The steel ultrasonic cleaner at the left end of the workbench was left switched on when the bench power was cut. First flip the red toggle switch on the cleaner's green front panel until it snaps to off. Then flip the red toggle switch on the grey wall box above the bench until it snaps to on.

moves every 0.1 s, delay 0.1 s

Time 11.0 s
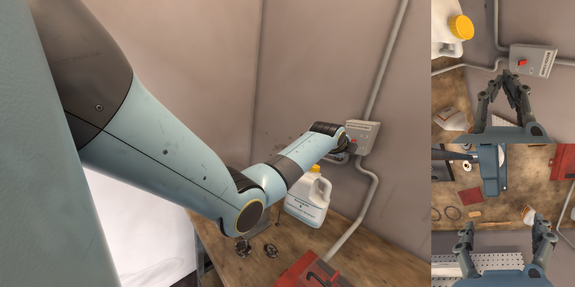C519 R651549244500600500449500586104e586519206 L619549368577541548535409521000e508544301

L517508516501500497500
L525510523502499495500
L529509526503499495500
L526505522503500495500
L519499516502500497500
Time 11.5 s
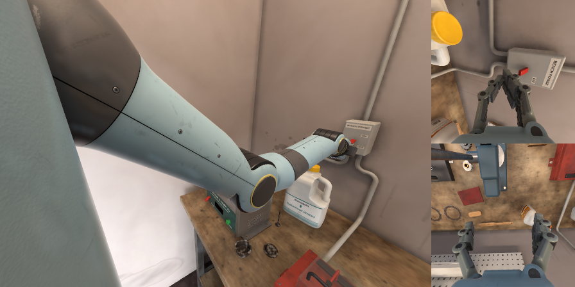C519 R651549244500600500449500586104e586519206 L629553376579535550529406519000e515534307

L511493509
L505487504
L502485501
L502484500
L502481501
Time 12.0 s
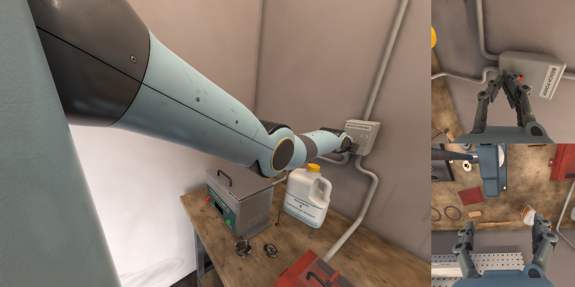C519 R651549244500600500449500586104e586519206 L635551381580533550528406517000e522523311

L502476501
L501473501
L500473500502500496500
L497484499
L490495494
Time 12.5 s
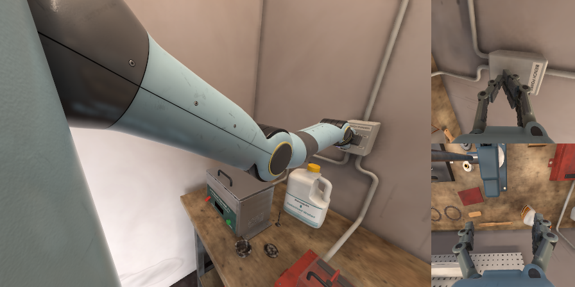C519 R651548244500600500449500586104e587519206 L635544381580533550528405517000e521525311

L483497489
L479500486
L485502490
hold
hold
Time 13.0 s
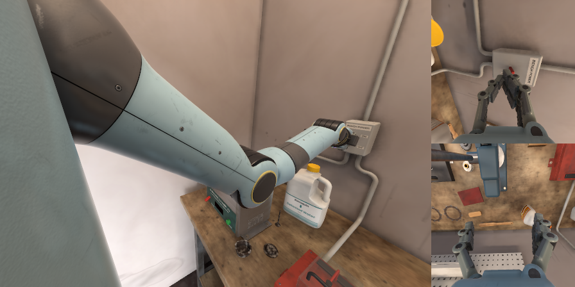C519 R651548244500600500449500586104e587519206 L628543376580531550526405517000e514536307

hold
hold
hold
L499499499
L499499499
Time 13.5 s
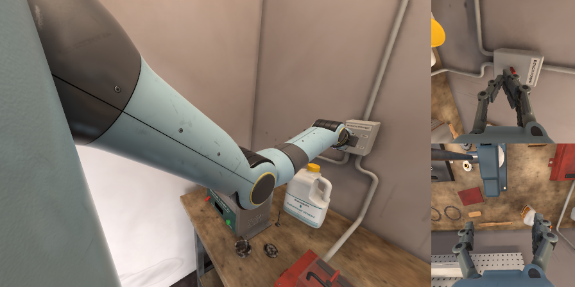C519 R651549244500600500449500586104e586519206 L628543376580531550526405517000e514536307

hold
hold
hold
L492498494499500502540
L483497488497500504540
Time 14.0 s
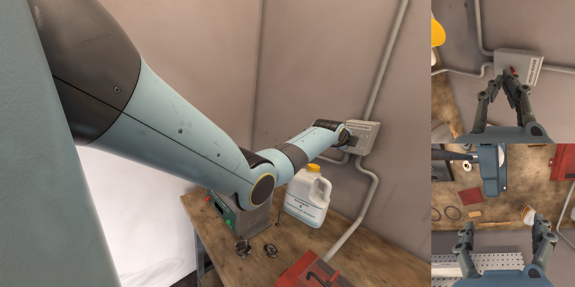C519 R651549244500600500449500586104e586519206 L627543376580532550527405517000e514536307

L473497482496500506540
L466496478495500508540
L462495475494500510540
L461495474494500510540
L462496475494500510540
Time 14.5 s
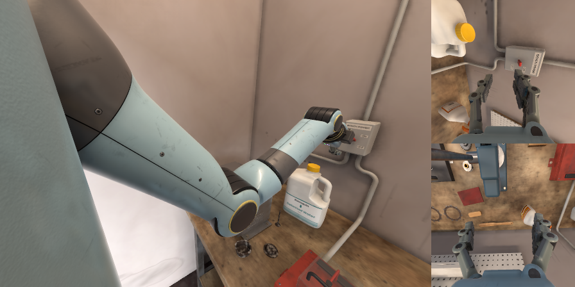C519 R651549244500600500449500586104e587519206 L611541365575547547539411525051e506545302

L464497477494501510540
L470497481495501508532
L476497485496500506500
L484498490497500505500
L490499494498500503500
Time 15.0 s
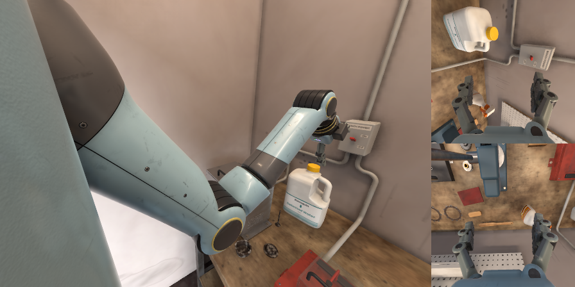C519 R651549244500600500449500586104e587519206 L595540355568560542551420532104e500551299

L495500497
hold
hold
hold
hold
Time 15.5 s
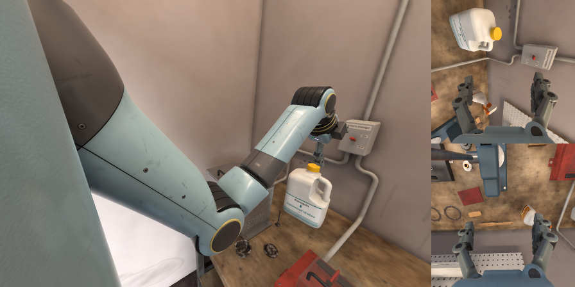C519 R651549244500600500449500586104e586519206 L593540354567562542552421533104e499551299

hold
L500500500
hold
hold
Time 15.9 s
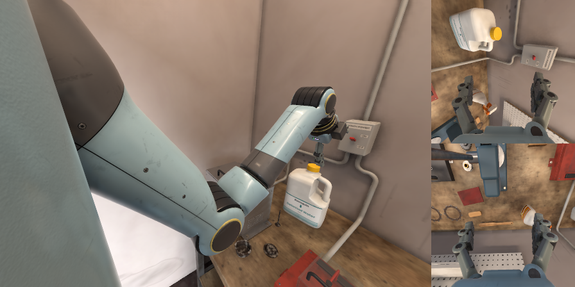C519 R651549244500600500449500586104e586519206 L593540354567562542552421533104e499551299

hold
hold
hold
hold
hold
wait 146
done
